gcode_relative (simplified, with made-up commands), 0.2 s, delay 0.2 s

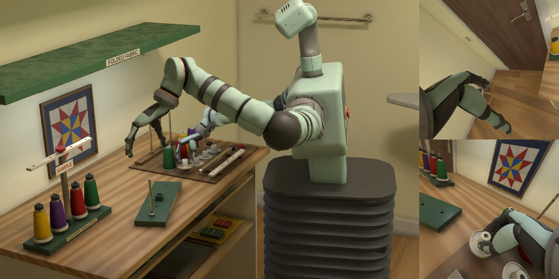R 512 -217 56, 0 50 -87, 100 1 0, 17, tips 13 25 104, 18 55 105, 3 54 106. L 409 521 395, 0 0 -100, -71 -71 0, 81, tips 13 10 103, 18 -89 104, 3 -90 105. Base. Camera -63 1917 948, 21 -92 -34, -98 -21 -3

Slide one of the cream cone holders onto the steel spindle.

T1 G91 G1 X2.4 Y41.5 Z27.4 A-0.2 B0.0 C4.4 S2.1
